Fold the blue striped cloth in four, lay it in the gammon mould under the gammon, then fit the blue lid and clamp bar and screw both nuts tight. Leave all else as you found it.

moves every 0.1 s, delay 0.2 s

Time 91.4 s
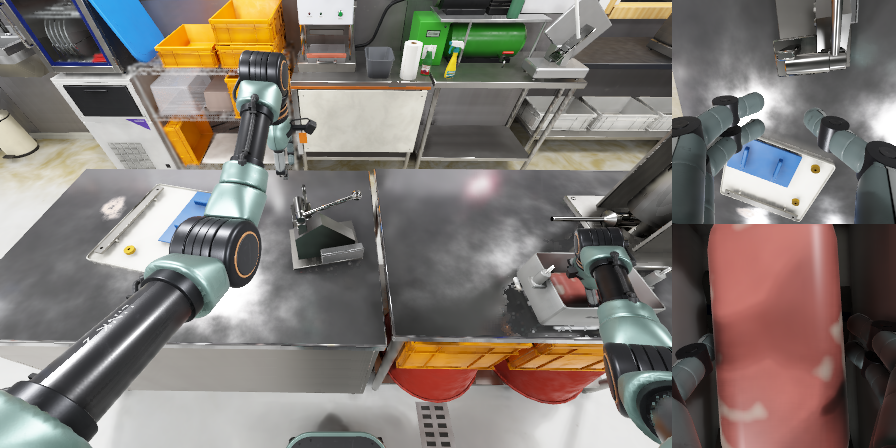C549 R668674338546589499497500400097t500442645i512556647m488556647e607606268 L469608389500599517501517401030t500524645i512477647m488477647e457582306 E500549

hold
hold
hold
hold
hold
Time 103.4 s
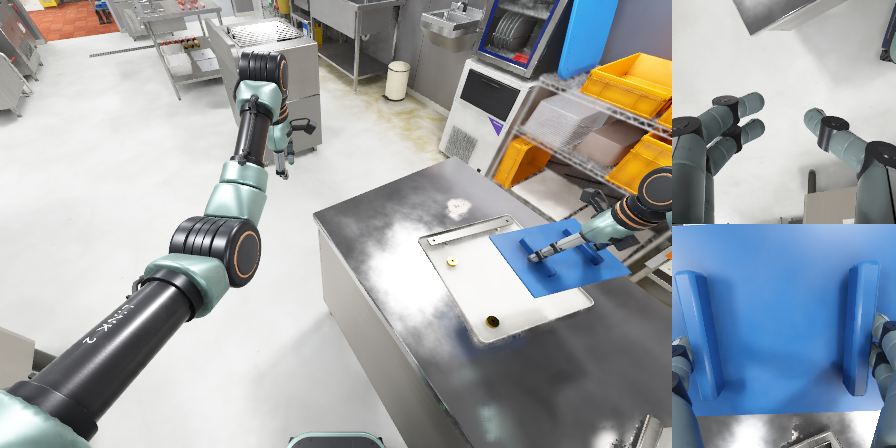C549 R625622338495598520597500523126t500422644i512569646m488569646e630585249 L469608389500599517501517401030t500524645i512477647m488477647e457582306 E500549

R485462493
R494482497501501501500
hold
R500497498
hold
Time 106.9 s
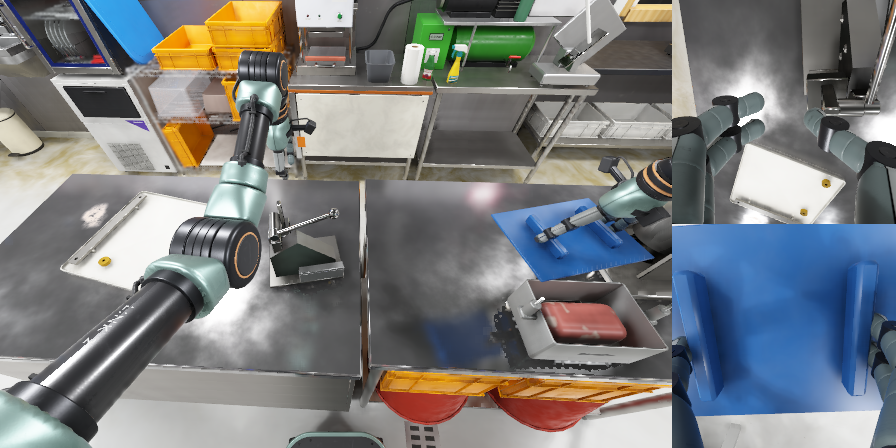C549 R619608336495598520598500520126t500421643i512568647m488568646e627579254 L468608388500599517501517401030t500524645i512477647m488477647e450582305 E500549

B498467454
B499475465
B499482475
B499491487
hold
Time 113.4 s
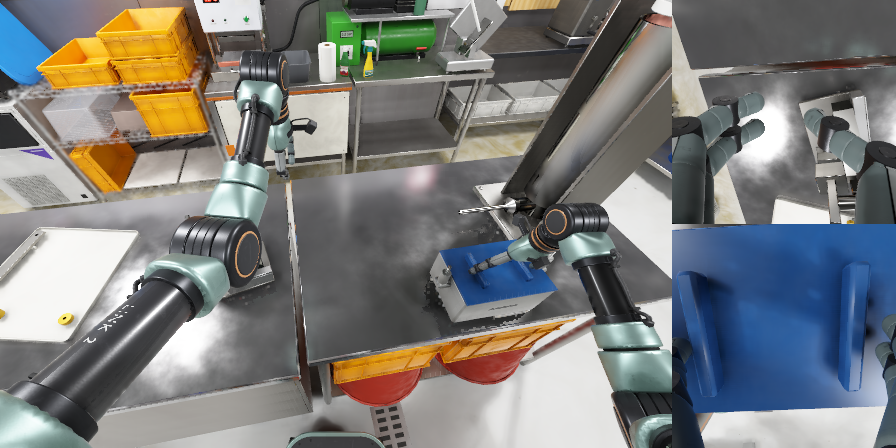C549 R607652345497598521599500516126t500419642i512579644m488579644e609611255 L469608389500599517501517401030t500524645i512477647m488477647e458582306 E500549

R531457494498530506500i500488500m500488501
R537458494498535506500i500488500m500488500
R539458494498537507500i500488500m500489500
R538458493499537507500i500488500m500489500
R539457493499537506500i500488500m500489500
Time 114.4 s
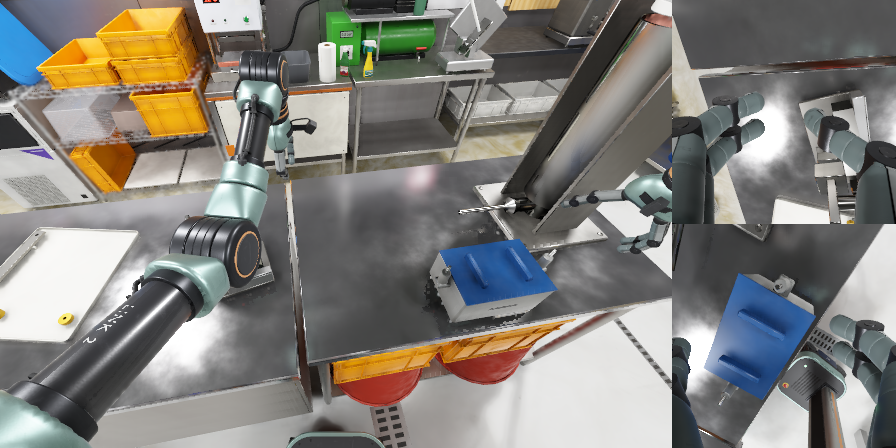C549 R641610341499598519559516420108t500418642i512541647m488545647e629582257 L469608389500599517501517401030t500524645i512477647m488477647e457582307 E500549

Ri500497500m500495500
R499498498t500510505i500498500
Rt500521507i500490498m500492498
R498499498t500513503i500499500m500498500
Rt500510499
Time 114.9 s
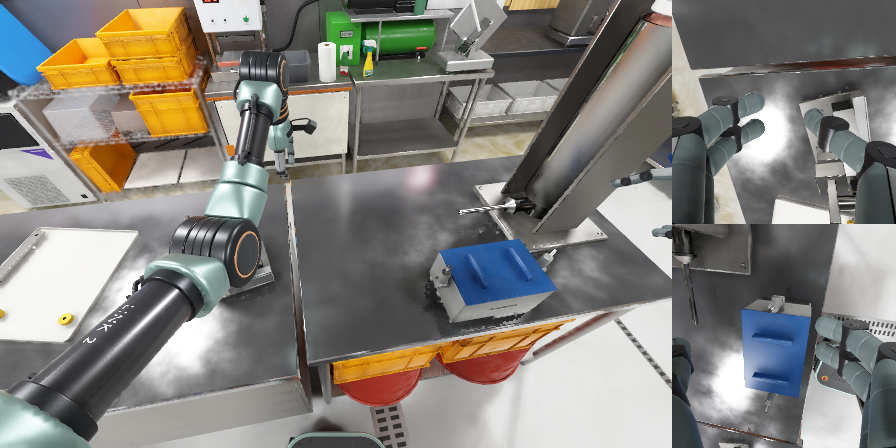C549 R652599339500598517529517406092t500423645i512531647m488533647e629577261 L469608389500599517501517401030t500524645i512477647m488477647e457582306 E500549

Rt500512498 B499503503
Rt500519499 B498511509
Rt500519499 B495521517
Rt500516499 B493530525
Rt500512500 B491539532
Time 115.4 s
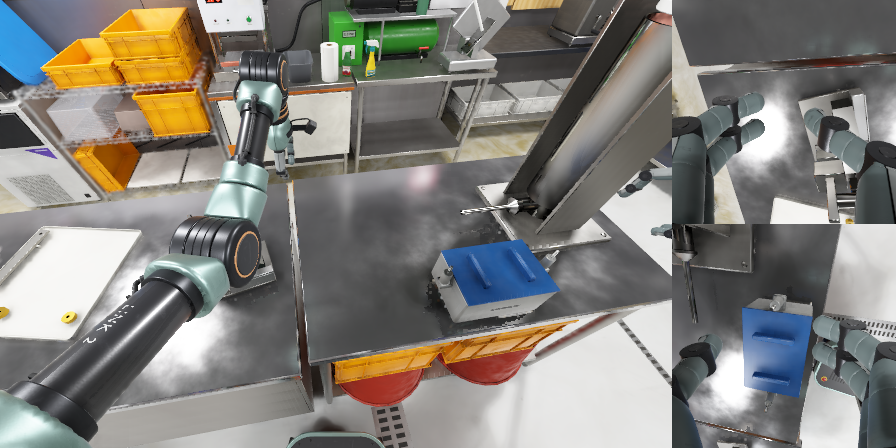C549 R651600339500598517529517406065t500449646i512530647m488530647e625577262 L468608389499599517501517401030t500524645i512477647m488477647e453582306 E500549

Rt500511500 B489546538
Rt500510498i500492498m500492498 B487552544
Rt500502500i500501500m500501500 B484559550
Rt500501500i500502500m500502500 B483563553
Rt500500501 B483565555
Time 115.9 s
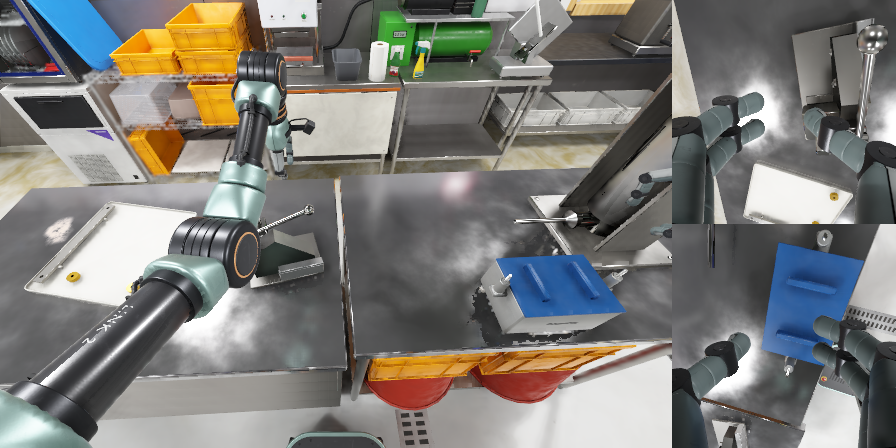C549 R651599339500598517529517406043t500468645i512527646m488527646e624577262 L468608389500599517501517401030t500524645i512477647m488477647e451582304 E500549

B482568558
B482567557
B482567557
B482566556
B483562553
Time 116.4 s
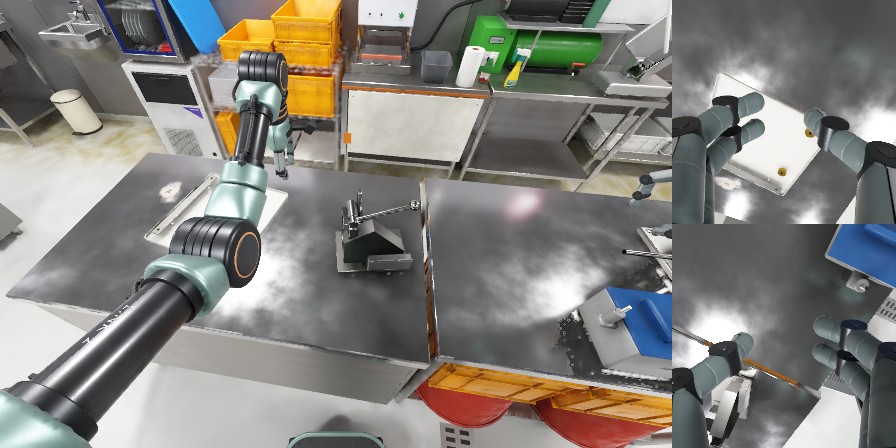C549 R652599339500598517529516406046t500468646i512531646m488531646e630577260 L469608389500599517501517401030t500524645i512477647m488477647e458582306 E500549

B485556549
B487550543
B489545538
B491537532
B494527524
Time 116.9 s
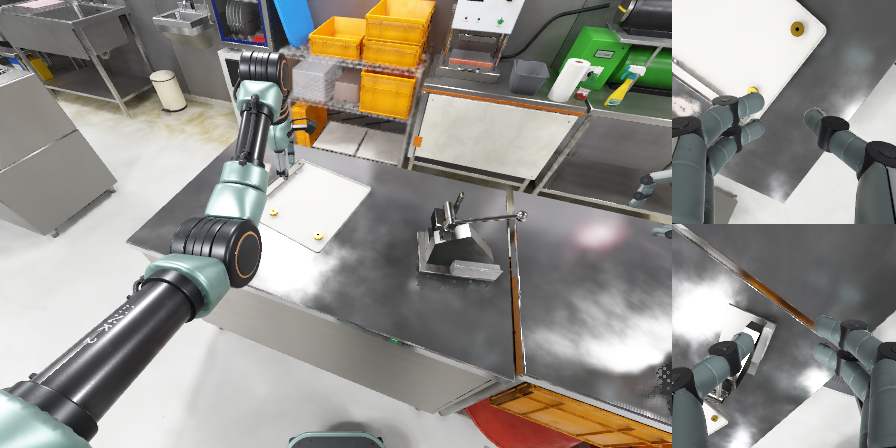C549 R652599339501598517529516406046t500468646i512531646m488531646e631577261 L470608389501599517501517401030t500524645i512477647m488477647e459582306 E500549

B496520517
B498510508
B501504504
B508504507
B517509515
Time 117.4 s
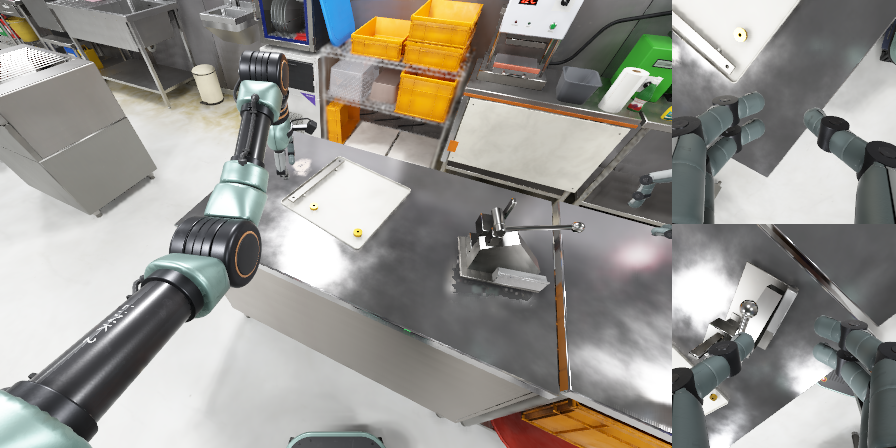C549 R652599339501598517529516406046t500468646i512531646m488531646e631578261 L470608389501599517501517401030t500524645i512477647m488477647e459582307 E500549

B525514523
B532519530
B539525538
B545529543
B549531547
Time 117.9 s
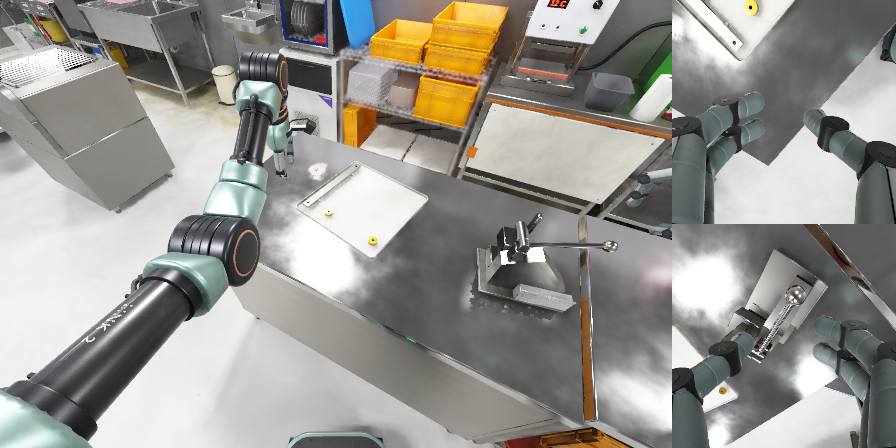C549 R650600340500598518529517406046t500468646i512531646m488531646e627578263 L468608390500598517501517402030t500524645i512477647m488477647e455582308 E500549

B552533551
B555535555
B559538558
B559538558
B558537557
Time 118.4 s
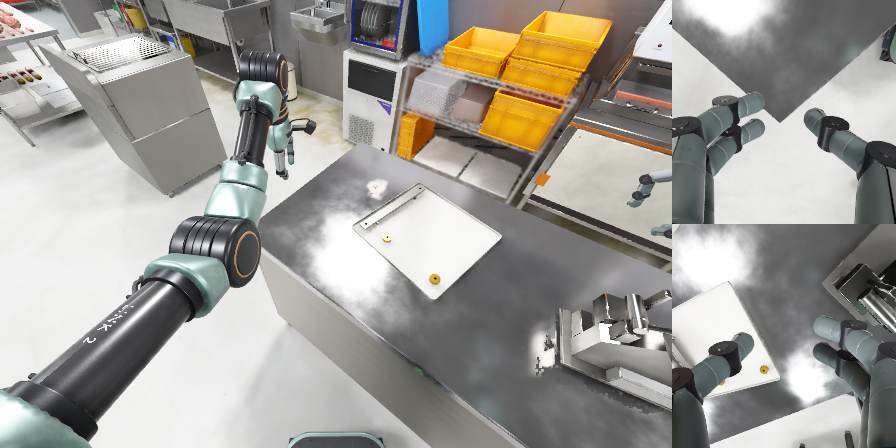C549 R651600339500598518529517406046t500468646i512531646m488531646e625578268 L469607389500598517501517402030t500524645i512477647m488477647e452582310 E500549

B557537557
B553535553
B550532549
B546529545
B540525540
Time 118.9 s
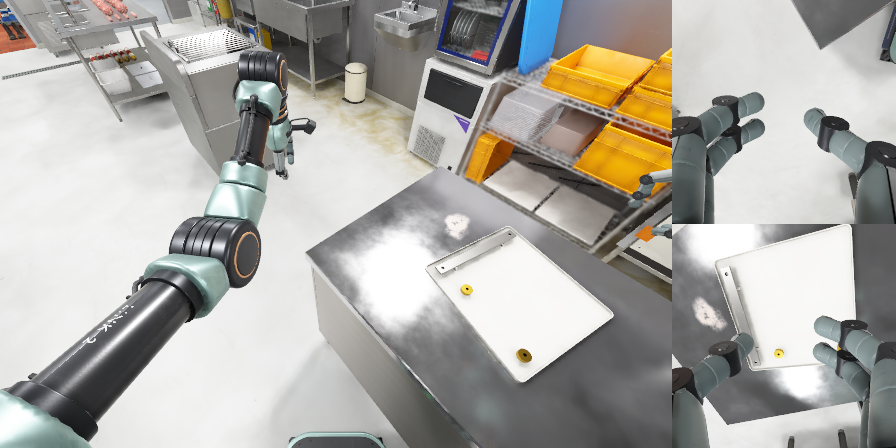C550 R651599339500599517529516406046t500468646i512531646m488531646e630577259 L469608388500599517501517401030t500524645i512477647m488477647e457582305 E500549

B533520533
B526515525
B519511518
B510506510
hold
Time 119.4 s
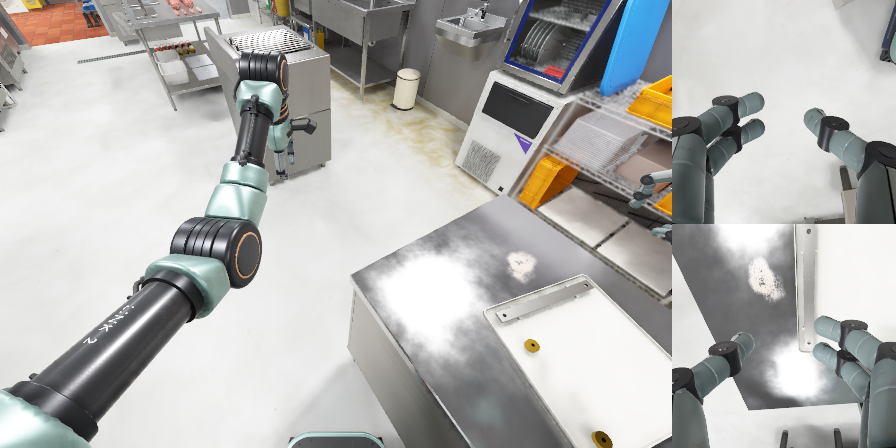C550 R652599338500599517529516406046t500468646i512531646m488531646e630577260 L469608388500599517501517401030t500524645i512477647m488477647e457582305 E500549

hold
hold
hold
hold
hold
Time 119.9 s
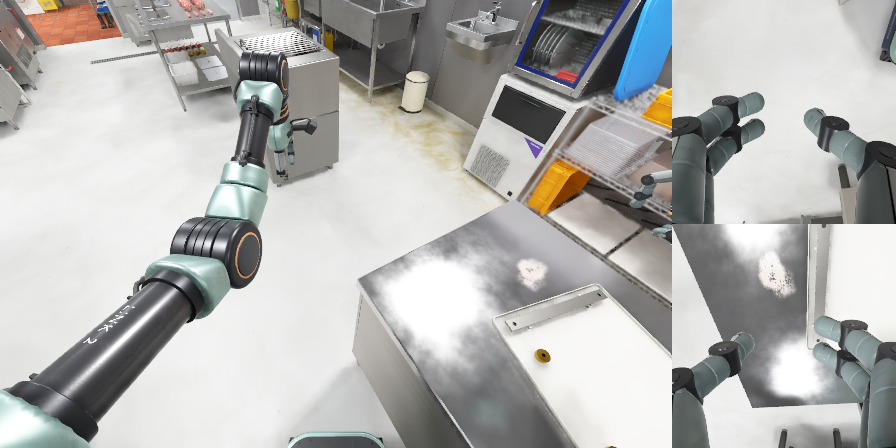C549 R652599339500598518529517406046t500468646i512531646m488531646e629577261 L469607389500598517501517402030t500524645i512477647m488477647e457582307 E500549

hold
hold
hold
hold
R498524494498500500500
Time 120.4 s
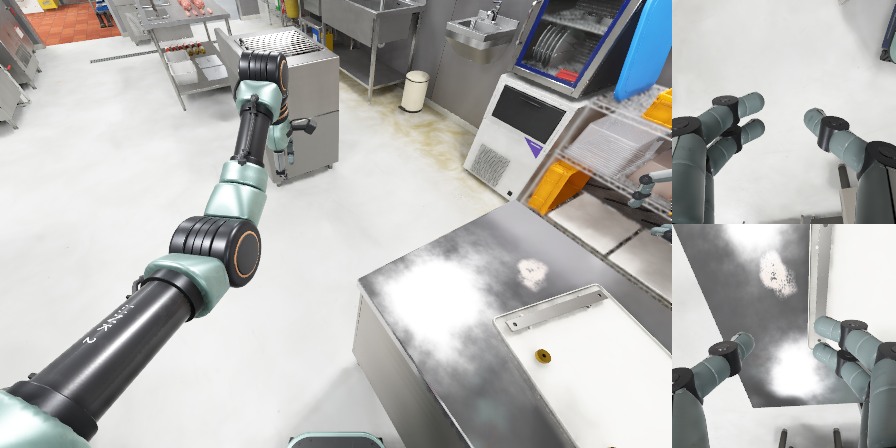C549 R652599339500598517529517406046t500468646i512531646m488531646e630577261 L469608389500599517501517401030t500524645i512477647m488477647e457582306 E500549

R498549491496500500500
R499560488495500500500
R499560487496500500500
R499559487496501500500
R499558487496501500500
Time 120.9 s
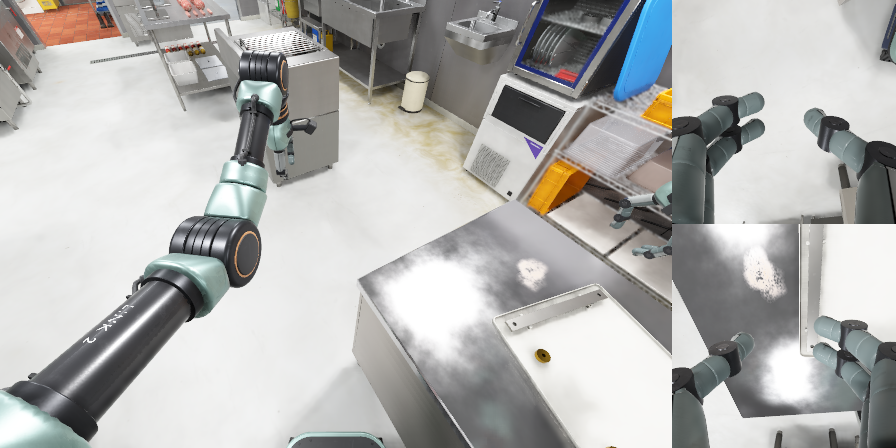C549 R651620336500599512529511405046t500468646i512531646m488531646e630583254 L469608389500599517501517401030t500524645i512477647m488477647e457582306 E500549

R498560487495500500500
R498559488495500500500
R499558489496500499500
R499554489496500499500
R498534492
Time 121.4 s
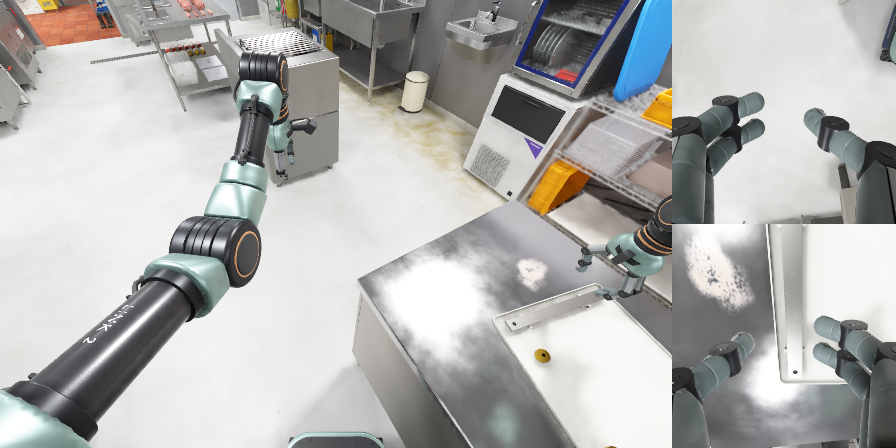C549 R651649330499600504528504404046t500468646i512531646m488531646e625593252 L469608389500599517501517401030t500524645i512477647m488477647e457582307 E500549

hold
R499499498
hold
hold
hold
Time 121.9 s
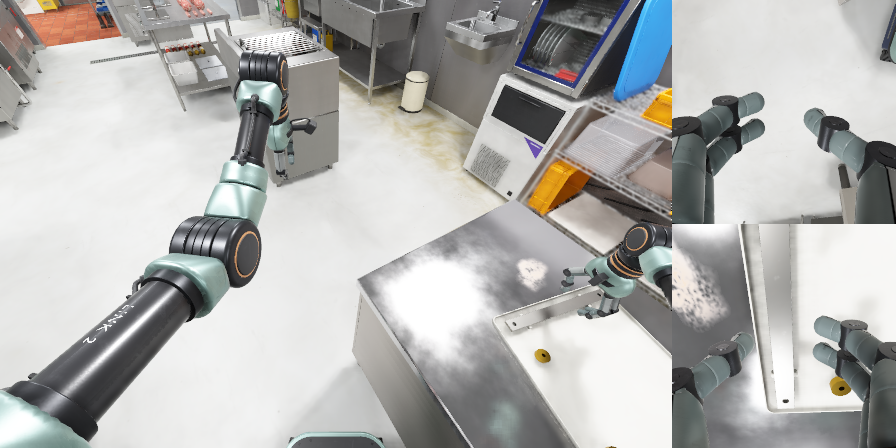C549 R651665327500600500529500404046t500468646i512531646m488531646e620600253 L469608389500599517501517401030t500524645i512477647m488477647e457582307 E500549

hold
R499498500
hold
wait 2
R498514500
R498529501
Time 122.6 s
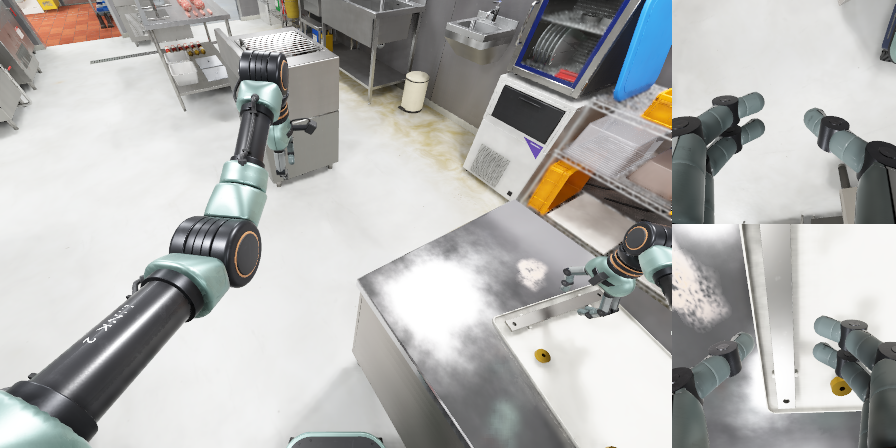C549 R651665328500600500528500404046t500468646i512531646m488531646e620600254 L469608389500599517501517401030t500524645i512477647m488477647e457582307 E500549

R498533501
R499527501
R499520500
R498515499t500504500i500496500m500496500
R499508498t500505500m500495500
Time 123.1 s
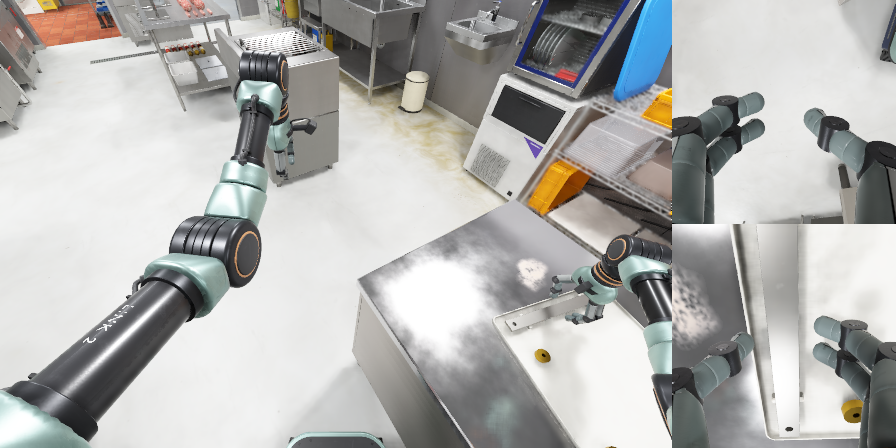C549 R651677328500600500528500404046t500468646i512531646m488531646e615604258 L469608389500599517501517401030t500524645i512477647m488477647e457582306 E500549

Rt500505500i500496500
Rt500499500i500496500m500495500
R500501497499500500500i500496500m500495500
Ri500496500
Ri500496500m500495500
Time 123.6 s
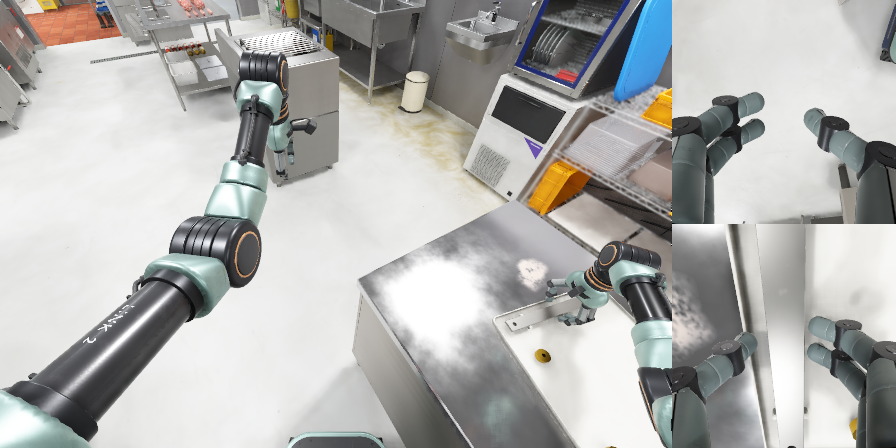C549 R651682329500600501529501404038t500470646i512526646m488525646e613605261 L469608389500599517501517401030t500524645i512477647m488477647e458582307 E500549

R499500498i500496500m500495500 L499499499
Ri500496500m500500501
Ri500496500m500501500
Rt500507499i500496499m500494498
Rt500518495i500489496m500486495
Rt500528490i500481492m500479492
Rt500529488i500482492m500480491
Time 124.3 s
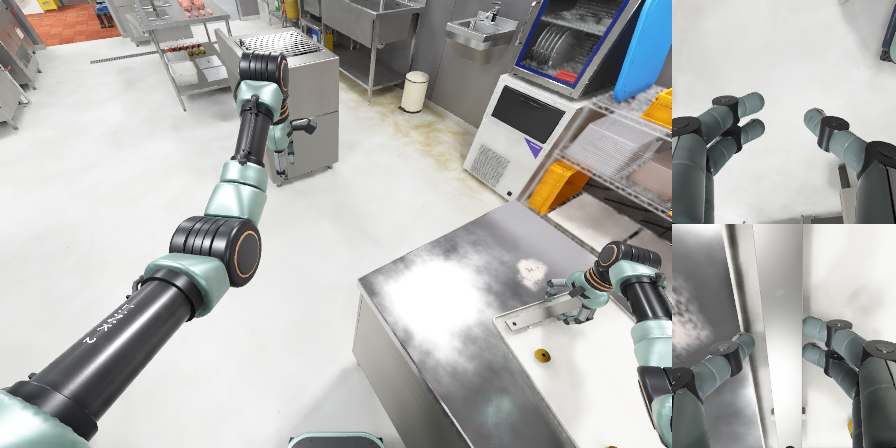C549 R651682329500600500529501404035t500469645i512521647m488521647e613605261 L469608389500599517501517401030t500524645i512477647m488477647e458582307 E500549

R500498495t500528489i500483494m500481493
R500490495t500527489
R500480496
R499468499i500481492m500480491
R497460502t500524490i500480491m500478490
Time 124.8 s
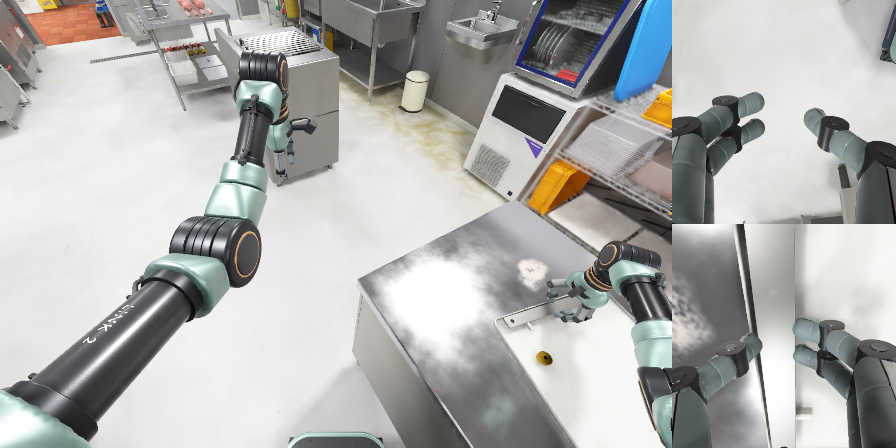C549 R651681328500600500529500404022t500476644i512515645m488514645e613605260 L469608389500599517501517401030t500524645i512477647m488477647e457582306 E500549

R493451508502501500500
R490444514504502500500
R488441518505502500500
R488442520505502500500
R488444519505503500500
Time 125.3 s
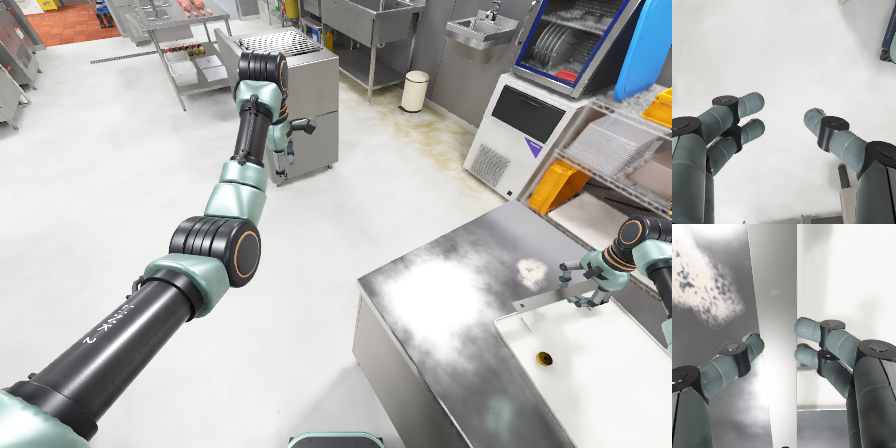C549 R648657333500600504527503404022t500476644i512515646m488515646e620598256 L469608389500599517501517401030t500524645i512477647m488477647e457582306 E500549

R488442520505503501500
R487443520504502501500
R487442520505502500500
R487444519505502500500
R488445518505503500500
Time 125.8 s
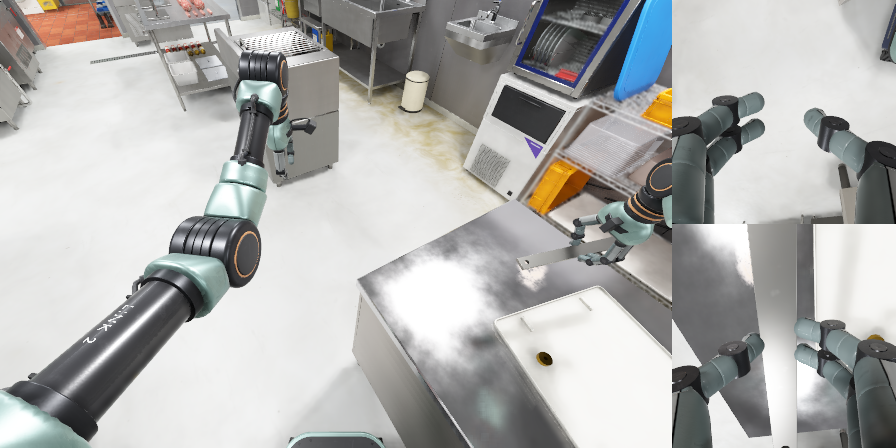C549 R642628345500599512523512403022t500476644i512515646m488515646e620592265 L469608389500599517501517401030t500524645i512477647m488477647e457582306 E500549

R492466510
R496486502
hold
hold
hold
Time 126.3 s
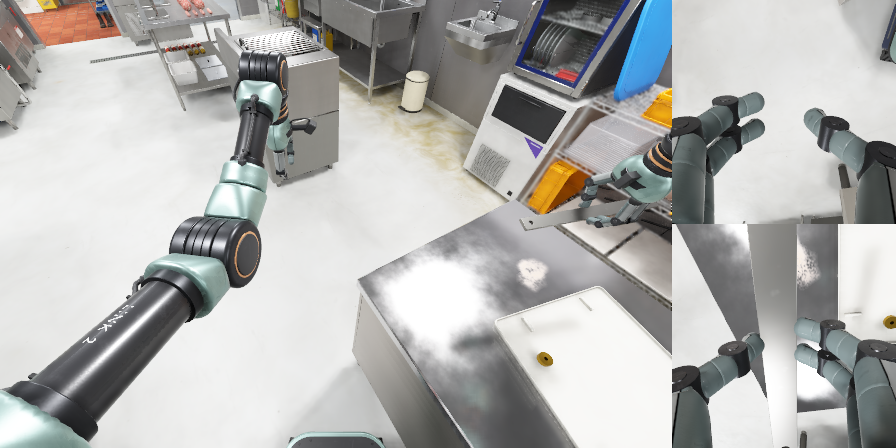C549 R639611352500599517520517403022t500476644i512515646m488515646e619588272 L469608389500599517501517401030t500524645i512477647m488477647e457582306 E500549

hold
R497497498
hold
R497497497t500523491i500479490m500478489
hold
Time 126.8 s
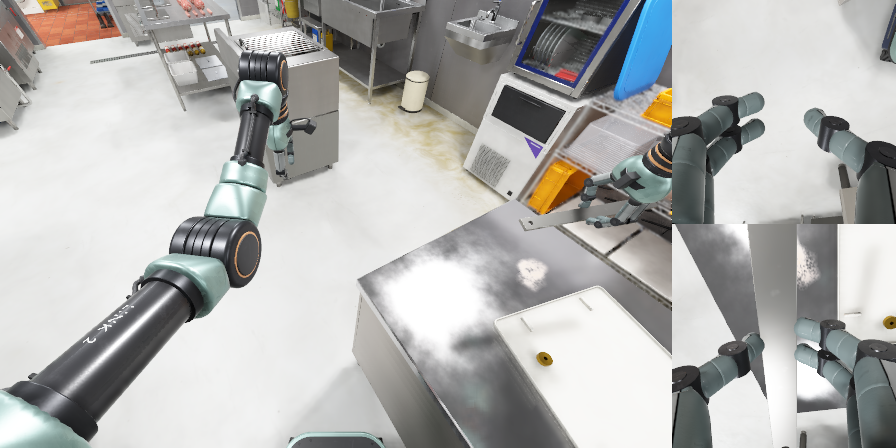C549 R639611352500599517520517403022t500476644i512515646m488515646e618588272 L469608389500599517501517401030t500524645i512477647m488477647e457582306 E500549

hold
hold
B498499498
B492496491
B482491481
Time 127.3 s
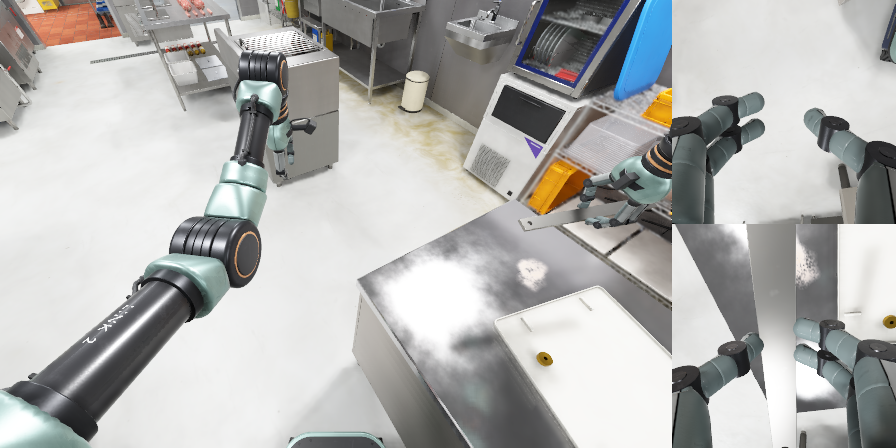C549 R639612351500599517520517403022t500476644i512515645m488514646e619588271 L469608389500599517501517401030t500524645i512477647m488477647e457582306 E500549

B472486471
B464482462
B456479454
B450476447
B445475442
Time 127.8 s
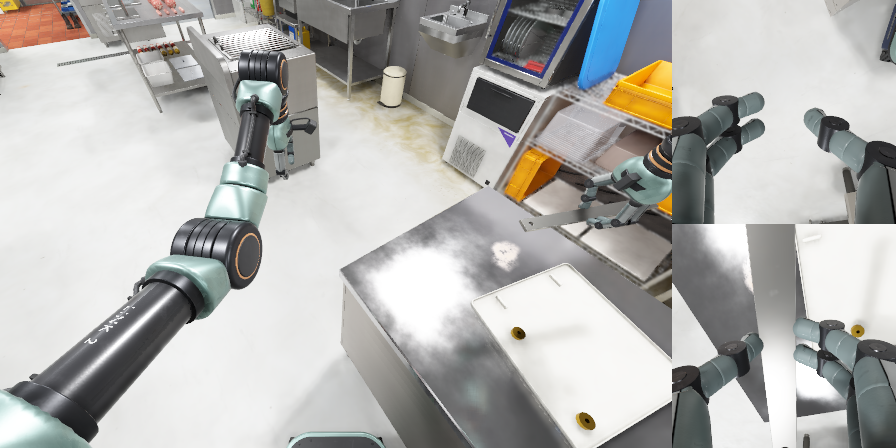C550 R639611350501599517520516403022t500476644i512515645m488514646e620588269 L469608388500599517501517401030t500524645i512477647m488477647e458583304 E500549

B442473438
B439472436
R497496498501500500500 B437472434
B438473435
B442473437
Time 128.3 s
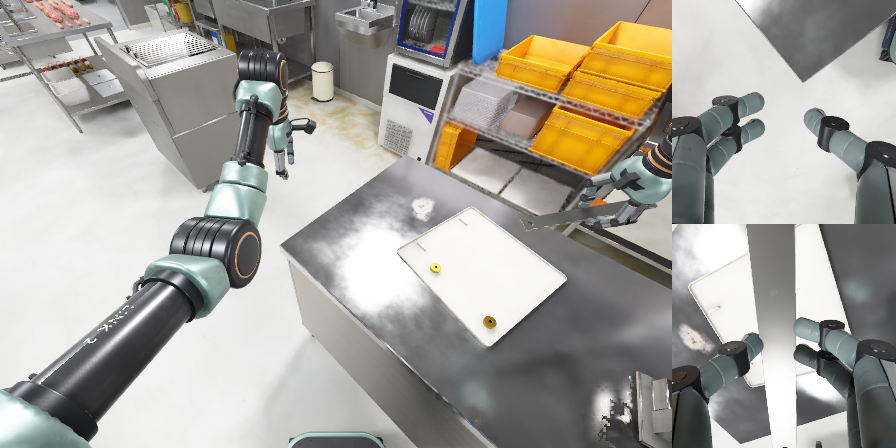C549 R639612351500599517520516403022t500476644i512515645m488514646e619588271 L469608388500599517501517401030t500524645i512477647m488477647e457582305 E500549

B445474441
B450477447
B456480454
B465483462
B474487471
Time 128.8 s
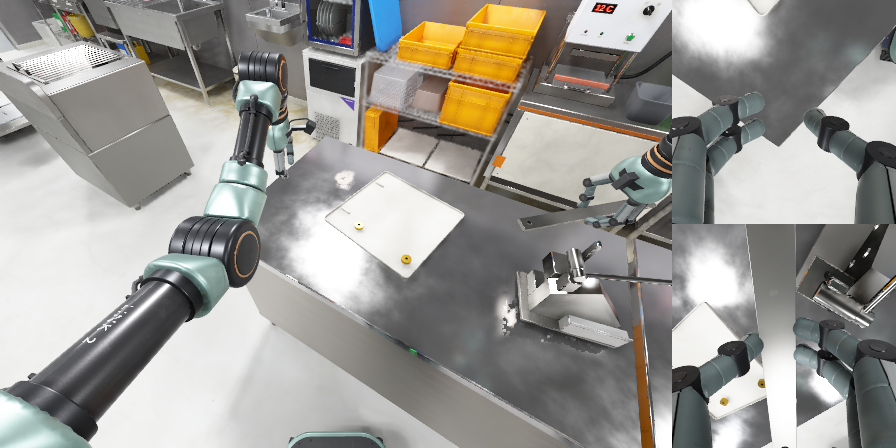C549 R638612352500598518520517404022t500476644i512515645m488514646e617588273 L468608389500599517501517401030t500524645i512477647m488477647e455582307 E500549

B483491481
B492495490
R497497501 B499495495
B504489490
B506478480
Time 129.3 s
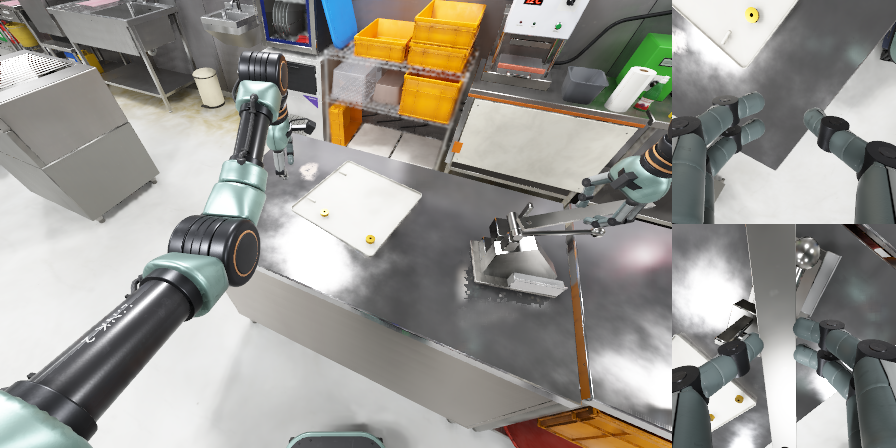C549 R638612353500598518520518404022t500476644i512515645m488514646e617589274 L468607390500598517501517402030t500524645i512477647m488477647e456582308 E500549

B508468470
B509458462
B510449454
B511444448
B512440444
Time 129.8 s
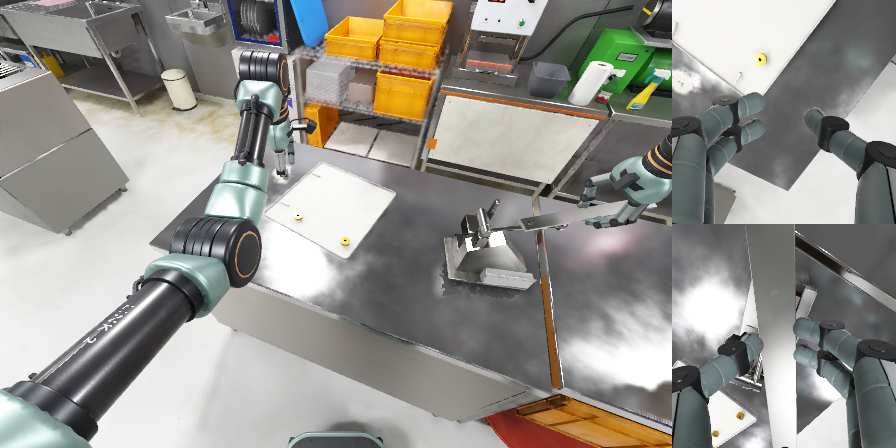C549 R640611351501598517520517403022t500476644i512515645m488514645e621588271 L470608389501599517501517401030t500524645i512477647m488477647e459582306 E500549

B513434439
B513432437
B513432437
B513433438
B513436440
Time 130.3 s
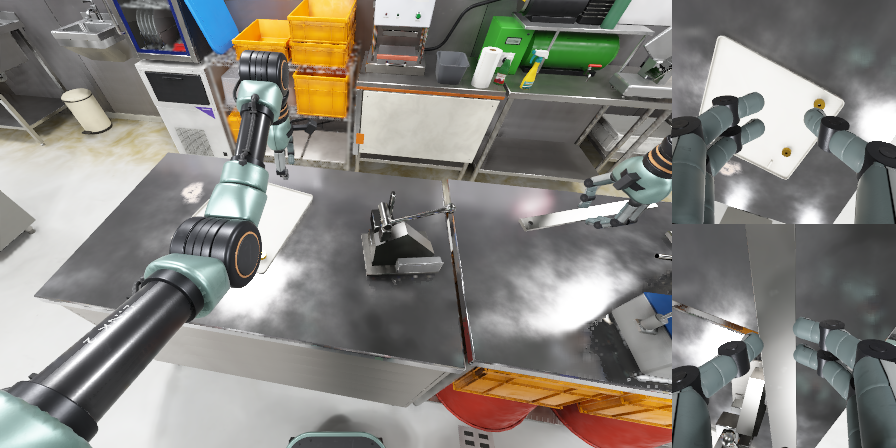C549 R639611351500598517520517403022t500476644i512515645m488514645e620588271 L469608389500599517501517401030t500524645i512477647m488477647e458582306 E500549

B512441444
B511447450
B510456458
B508464466
B506474475
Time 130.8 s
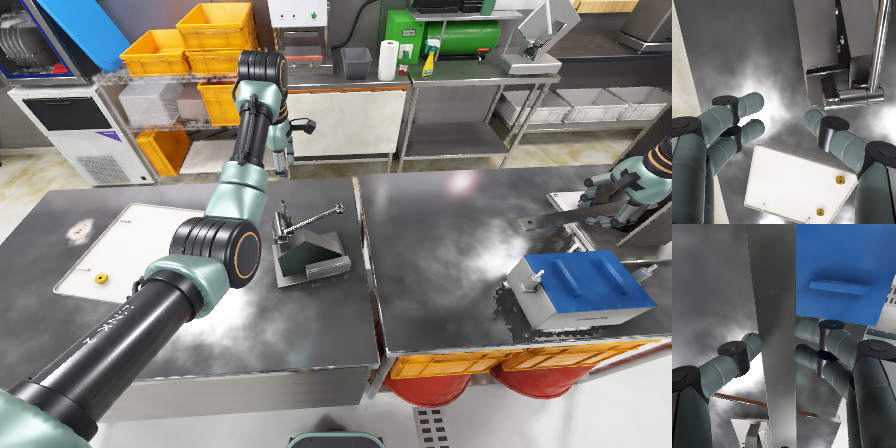C549 R638612351500598517520517403022t500476644i512515645m488514645e617588271 L468608388500599517501517401030t500524645i512477647m488477647e455582306 E500549

B504483484
hold
Rt500524491m500478488
hold
hold
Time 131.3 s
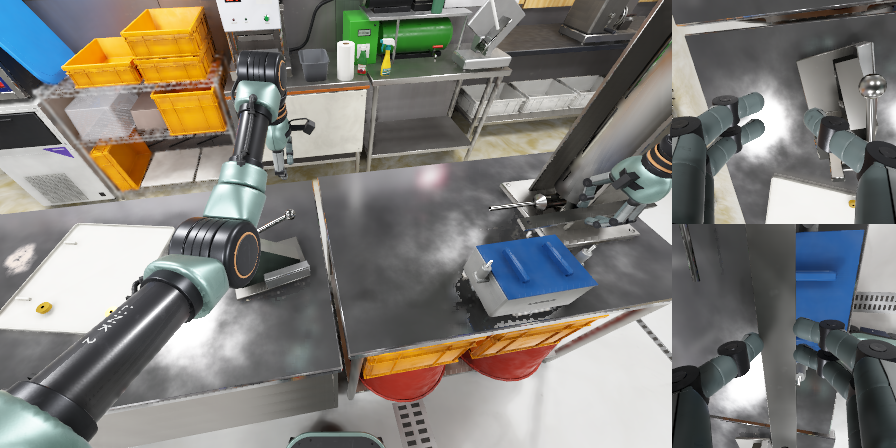C549 R638612351500598518520517403022t500476644i512515645m488514645e617588271 L468608389500599517501517401030t500524645i512477647m488477647e455582306 E500549

hold
hold
Ri500481491m500480490
hold
hold
